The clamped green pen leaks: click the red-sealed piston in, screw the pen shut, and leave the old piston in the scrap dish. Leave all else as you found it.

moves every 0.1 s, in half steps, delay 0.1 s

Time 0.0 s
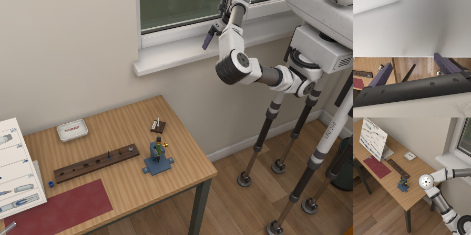C544 R549675539467594505576523560110e554638449

hold
B505503500
B515510500
B528519500
B535523500
B533522500
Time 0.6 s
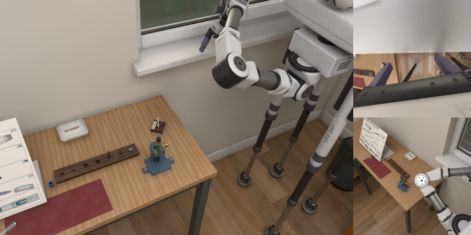C544 R543675529467594505576523560110e548638438

B522515500
hold
hold
hold
hold
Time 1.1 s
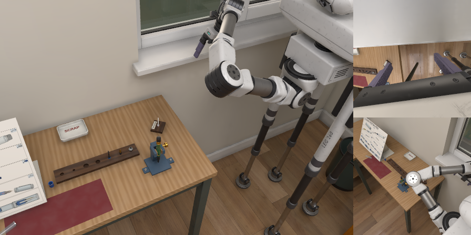C544 R540675523467594505576523560110e545638432

hold
hold
R494500487496510499460
R486502468494520499460
R474504437487538496460
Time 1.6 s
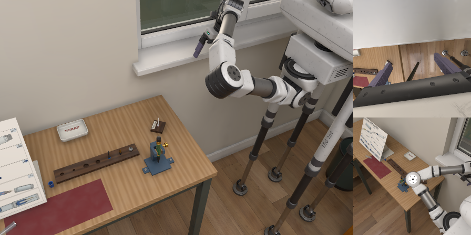C544 R539675520468595505581524554102e545640430

R464506412481556494460e538532417
R456506393479568493460e564516399
R453506385479574493467e570520402
R450506381479576493500e572520414
R448508382479578493500e575510426
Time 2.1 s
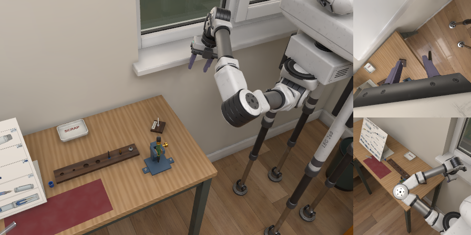C544 R529677495476597505597524501046e556646410

R450506381481578492500e577498438
R450506381483578492500e566502451
R448506382485580492500e555506461
R448508382487580492500e547502472
R450508381487580492500e538500479
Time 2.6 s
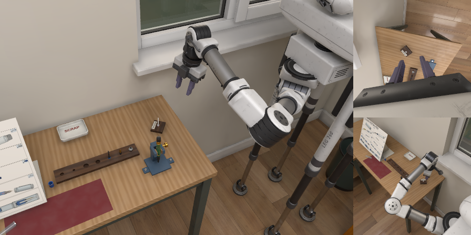C544 R514679460487599503569511428040e577648393

R450506381489580491500e529490488
R448506382491580491500e517496492
R451508383493578491500e508490499
R454514393495574493500e498496502
R458516407495564495500
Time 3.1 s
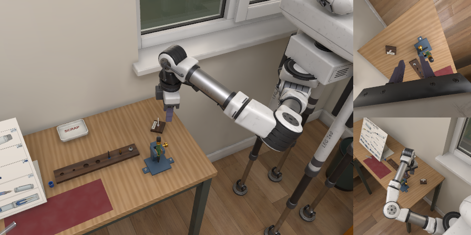C544 R502681431497600502512502401040e581648391

R472520439496542497500
R487520474498522498500
R493514493498510498500
R496508497
R498504498498502500500
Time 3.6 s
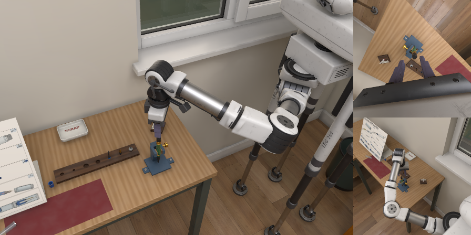C544 R497685420500600501484501401040e579650391

R500502498
hold
hold
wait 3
R499514496
R499528494
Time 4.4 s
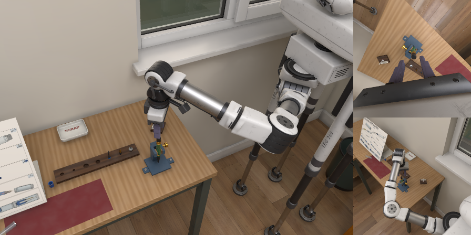C544 R497686419500600500483500401040e579651391

R499538494
R499542496
R500540498
R500532500
R500516502
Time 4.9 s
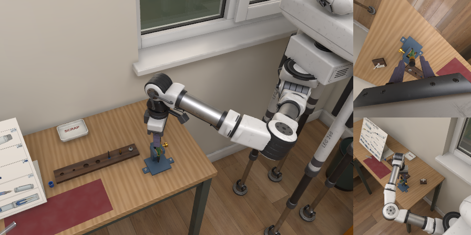C544 R497696418500600500483500401040e580655389

R500506500
hold
hold
R500498500500500500460
hold
hold
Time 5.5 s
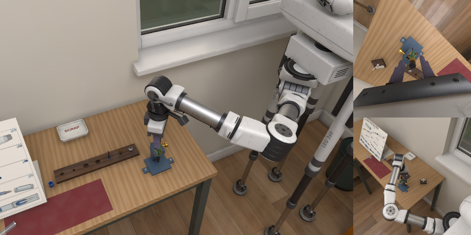C544 R497697418500600500483500401036e580657389

hold
hold
hold
R500500502500492500500
R500500502500454500500
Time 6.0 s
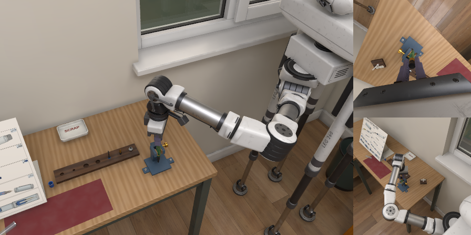C544 R497697418500600500484500401015e580657389

R500500502500414500500
R500500502500392500500
R500500502500388500500
R500500502500388500500
R500500502500388500500
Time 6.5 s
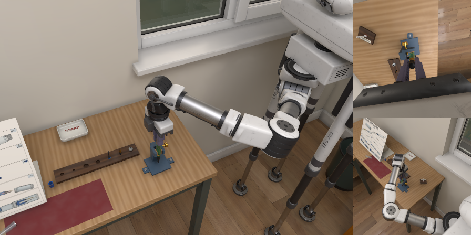C544 R497697418500600500561500421015e581653389

R500500502500386500500
R500500502500386500500
R500500502500388498500
R500500502500390498500
R500500502500390498500
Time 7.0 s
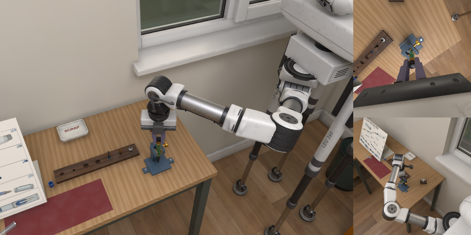C544 R497697418500600500599500513015e582648390

R500500502500388498500
R500500502500388500500
R500500502498390498500e502500500
R500500502500390498500
R500500502500388500500e500494502
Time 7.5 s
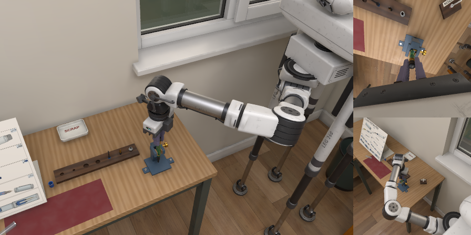C544 R497697418500600500541500591015e583643392

R500498502500388500500e500500500
R500498500500388498500
R500498500500390498500e498502500
R500498500498390500500e499510496
R500498500498388500500
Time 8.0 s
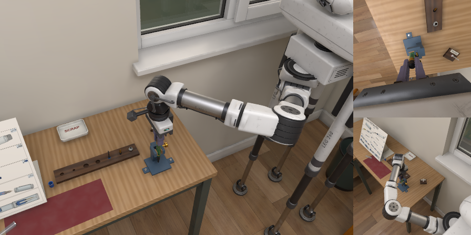C544 R497697418500600500443500582015e583643392

R500498500500388498500e498502500
R500498500500388498500e498502500
R500498500498388498500
R500498500498388498500e498500500
R500498500498390498500e498506498
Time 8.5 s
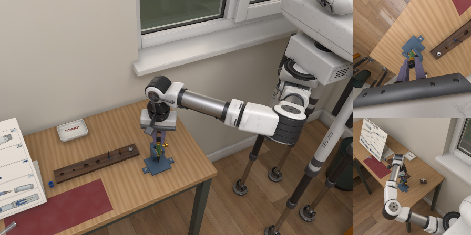C544 R497697418500600500400500493015e583642392

R500498500500390500500
R500498500500396500500
R500498500500434498500
R500498500500476498500
hold
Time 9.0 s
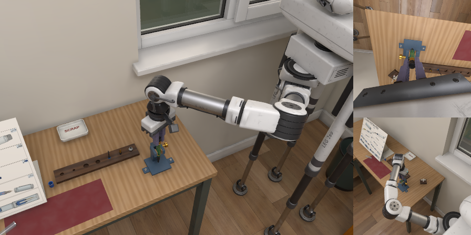C544 R497697418500600500435500424015e583640393

R500498500500500500500
R500496500
R500482500
R500464500
R500440498
R495420495500506502500
R481430480500522502500
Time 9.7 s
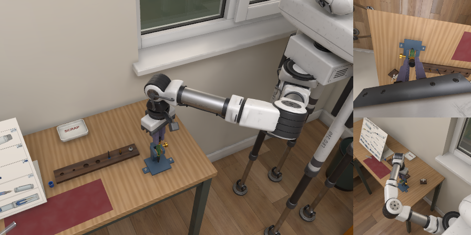C544 R497695418501600500436501423016e584638393

R463446462500540502500
R448516444500568500500
R451554452500568500500
R477536475500536500500
hold
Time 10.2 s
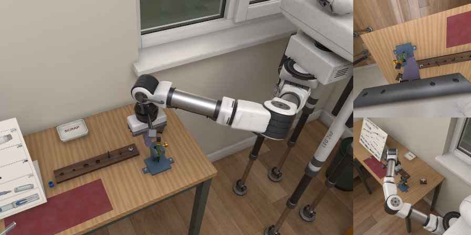C544 R487692408501600501410501456000e576643395

hold
hold
hold
hold
R500498502500512500540
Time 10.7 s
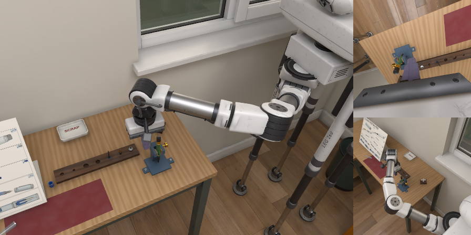C544 R487692408500600500408500460000e576644395

R502496502500530500500
R504492503500554500500
R505488505502576500500
R507486507502594500500
R507486509500604500500
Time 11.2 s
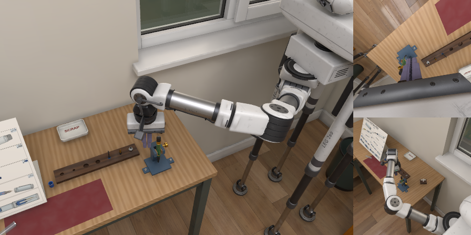C544 R488691409501600500400501496011e576644395

R509488509500608500500
R509490511502608502500
R509492511502608500500
R509490509500608500500
R509492511500610500500
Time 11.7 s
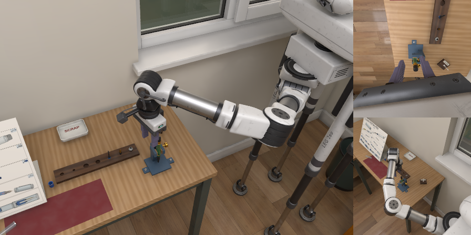C544 R490688411500600500441500581040e577647393

R512496513502610500500
R512498513502608500500
R514498512502608500500e511500494
R514500512500608500500e512494496
R512502513500608500500e507504495
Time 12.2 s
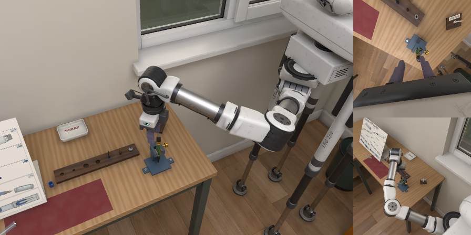C544 R493687414500600500537500593040e578649392

R510504513502608500500e505508495
R509506511502608500500e510494497
R509508507500608500500e508498497
R507510507500610500500e501510496
R503514506502610500500e501520494
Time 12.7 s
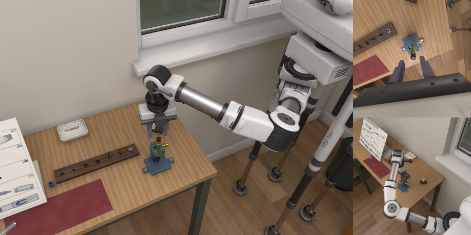C544 R496688417500600500598500519040e580649391

R502516502502608500500e504500498
R502518502500608500500e504502498
R500518500500608500500e499516496
R498520500502608500500e498520496
R500520500502608500500e504502498
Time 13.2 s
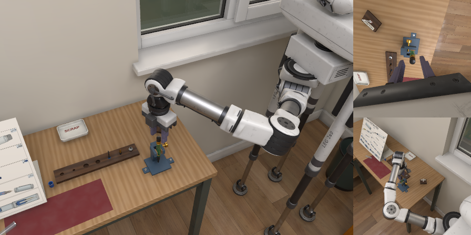C544 R497692418500600500568500427040e580652390

R502518500500600500500e504500498
R500514500500588500500e498510498
R500512500500566500500e496514499
R500508500500542500500
R500502500500520500500
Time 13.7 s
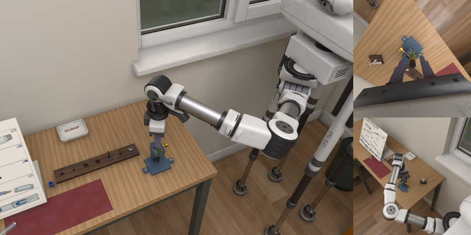C544 R497697418500600500491500400040e580655389

hold
hold
hold
hold
R500500500500500502460
hold
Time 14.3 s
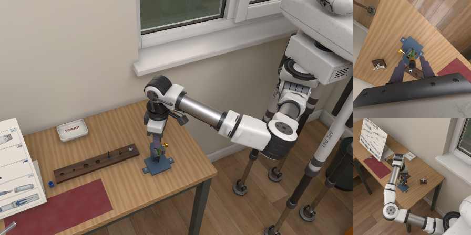C544 R497697418500600500483500402040e580655389

R500500500500500500500
hold
hold
hold
R500500502500476500500
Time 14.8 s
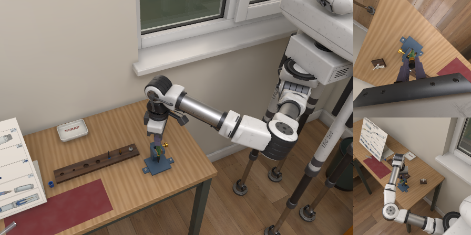C544 R496697418500600500483500402015e580655389

R500500502500432500500
R500500502500400500500
R500500502500390500500
R502500502500388500500
R500500502500386498500
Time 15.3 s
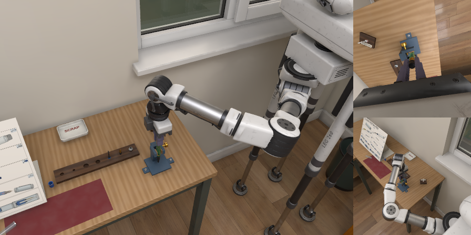C544 R496697418500600500552500415015e581652389

R500500502500386498500
R500500502500388500500
R500500502500388500500
R500500502500388500500
R500500502500388498500
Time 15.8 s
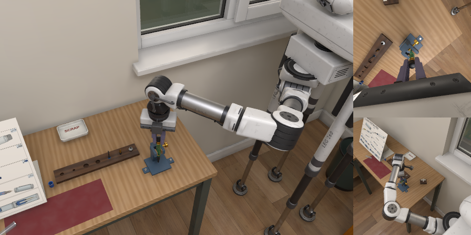C544 R497697418500600500600500502015e582647390

R500500502500388498500
R500500502498388500500e498496502
R500500502498388500500
R498498502500390500500e498496502
R498498502500390500500e496502501
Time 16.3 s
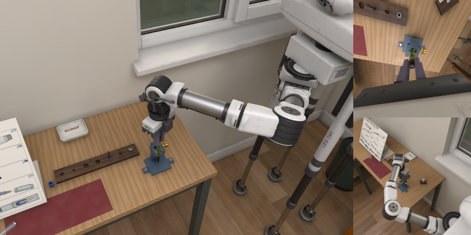C544 R497697418500600500550500587015e583643392

R498498502500388500500
R498498502500388500500e496502501
R498498502500388500500e496506499
R498498500500390500500
R498498500500390500500e496504501
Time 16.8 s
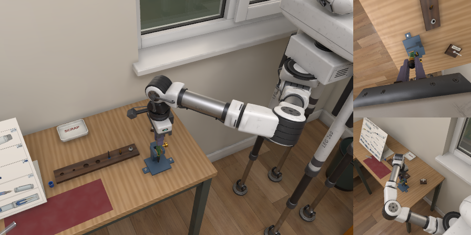C544 R497697418500600500452500587015e583643391

R500498500498388498500e496506501
R500498500500388498500
R500498500500388500500e498500500
R500498500498388500500e498502500
R500498500500388498500
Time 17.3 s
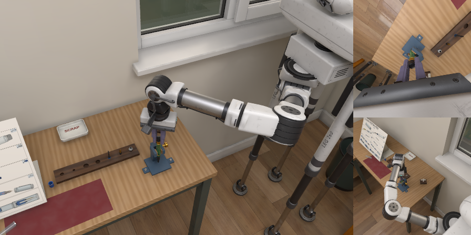C544 R497697418500600500400500504015e583643392

R500498500500388498500e498502500
R500498500498390498500
R500498500500414500500e500494502
R500498500500456500500
hold
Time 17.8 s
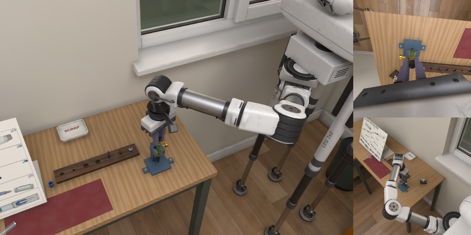C544 R496697418499600500434500424015e583642392

hold
R502498500500500500511
hold
hold
R500498500
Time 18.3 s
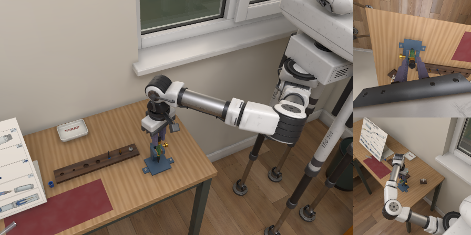C544 R497696418500600500436500423026e583641392

R500500500500508498500
R500500500500546500500
R500500500500586500500
R500502500500606500500
R498502502500610500500
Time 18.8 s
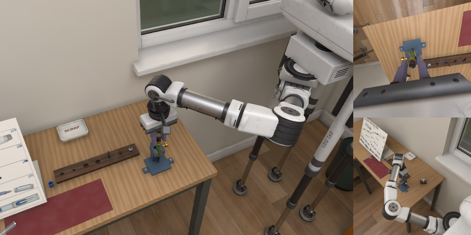C544 R497696418500600500410500456026e583643392

R500500500500610500500
R500500500500610500500
R500500500502610500500
R500500500502610500500
R500500500500610500500e495526495
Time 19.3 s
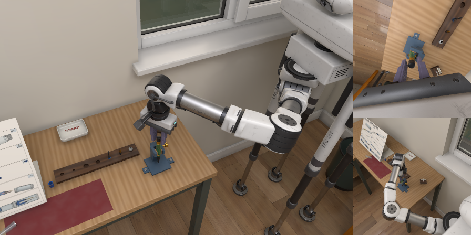C544 R497696418500600500416500554026e582649390

R500500500500610500500
R500500500500610500500
R500502500500610500500
R500500500502612500500
R500500500502610500500e500490502
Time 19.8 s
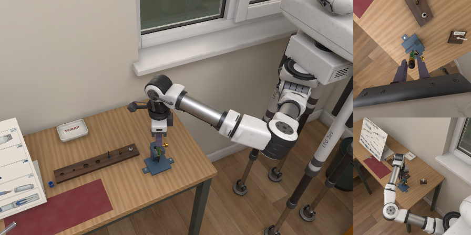C544 R497697418500600499501501600026e580655389

R500500500500610500500
R500500500500610500500
R500502500502610500500
R500502500502610500500e500490502
R500500500500610500500
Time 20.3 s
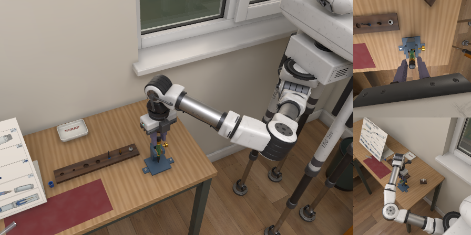C544 R497697418500600500586500551026e580656389

R500498500500610500500
R500500500500610500500
R500502500502610500500e504494499
R500500500502610500500e504484501
R500500500500610500500
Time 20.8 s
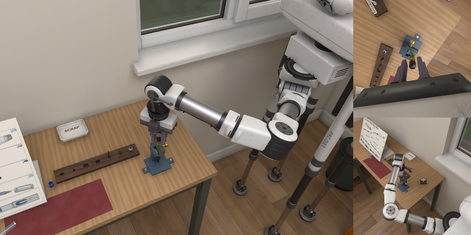C544 R497697418500600500589500454026e580655389

R500500500500612500500
R500500500500612500500
R500500500500610500500
R500500500500602500500
R498500500500564500500
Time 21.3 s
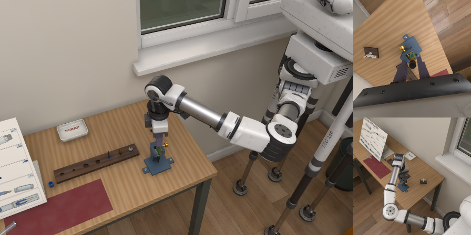C544 R497697418500600500507500400026e580657389

R500500500500524500500
hold
hold
R500502500500500500474
hold
hold
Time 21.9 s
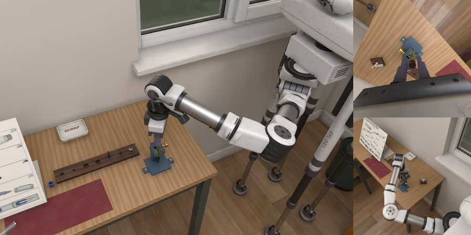C544 R497697418500600500488500401026e580658389

hold
hold
hold
R500500502500492500500
R500500502500454500500
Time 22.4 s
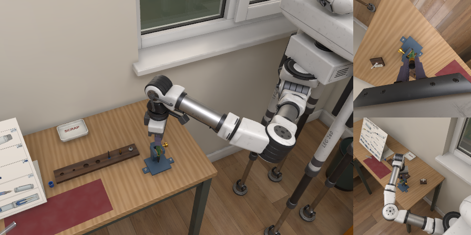C544 R497697418500600500488500401015e580658389

R500498502500414500500
R500498502500394500500
R500498502500390500500
R500498502500388500500
R500498502500388500500
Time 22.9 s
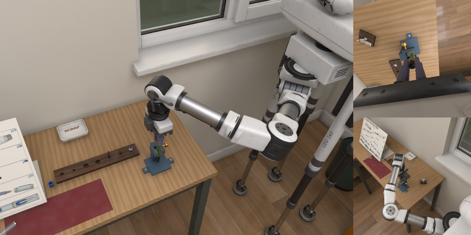C544 R497697418500600500556500417015e580655389

R500498502500388500500
R500498502500388500500
R500498502500388500500
R500498502500388500500
R500498502498388500500
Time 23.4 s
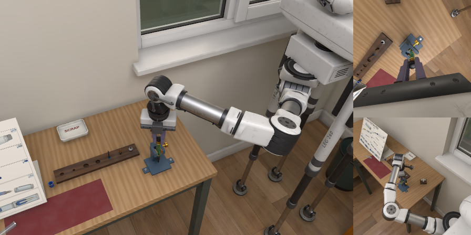C544 R497697418500600500600500505015e582650390

R500498502498390500500
R500498502500390500500
R500498502500390500500
R500498502500388500500
R500498502500390500500e497492504
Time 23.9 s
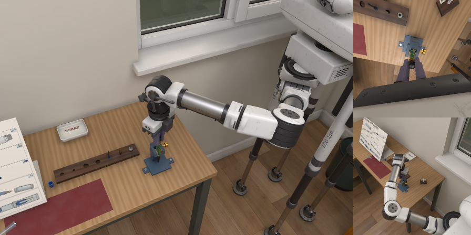C544 R497697418500600500548500588015e583644391

R500498502500390498500e498500502
R500498502500390500500e498496502
R500498502500390500500e498504498
R500498502500390500500
R500498502500390500500e498502500
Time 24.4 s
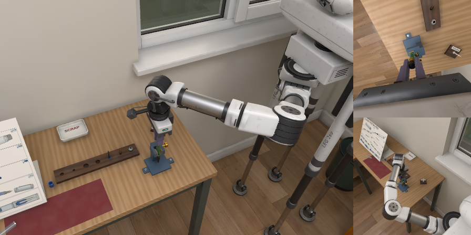C544 R497697418500600500450500587015e583643392

R500496502500390498500e496510499
R500496502500390498500
R500496502498390500500e498496502
R500496500498390500500e498502500
R500496500500388498500
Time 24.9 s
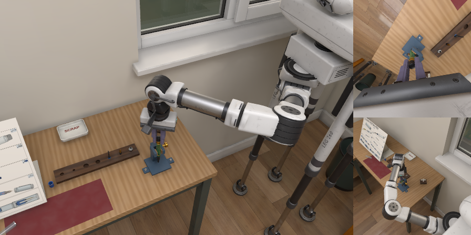C544 R497697418500600500400500503015e583643392

R500496502500388498500
R500496502500398500500
R500496502500436500500
R500496500500476500500
hold
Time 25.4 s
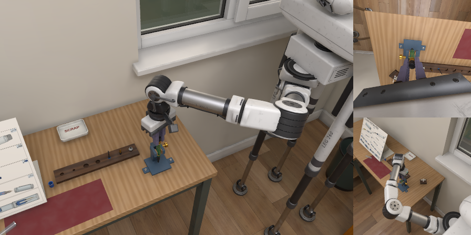C544 R497696418500600500434500425015e584638393

hold
R500496502500500500511
hold
hold
hold
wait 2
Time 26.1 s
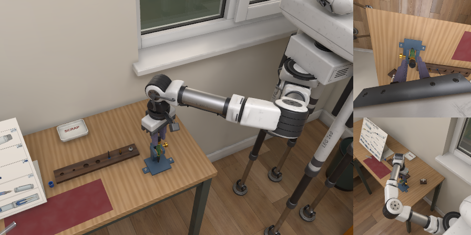C544 R496696418499600500436500423026e584638394

R500502498500520498500
R500502498500558500500
R500502500500584500500
R502502500500592500500
R500500502500594500500e495530491
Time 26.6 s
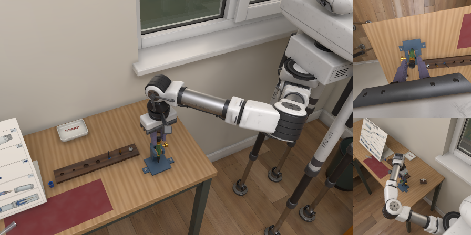C544 R497696418500600500413500451026e583641393

R500500500500594500500
R500500500500594500500
R500500500502594500500
R500502500502594500500
R500502500500594500500
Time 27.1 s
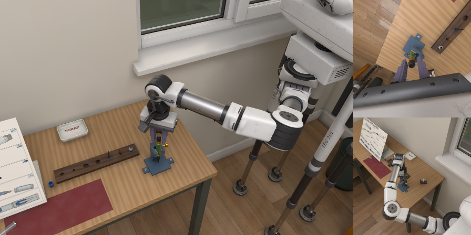C544 R497696418500600500406500535026e582647391

R500500500500594500500
R500500500500594500500
R500502500500572500500
R500500500500536500500
hold
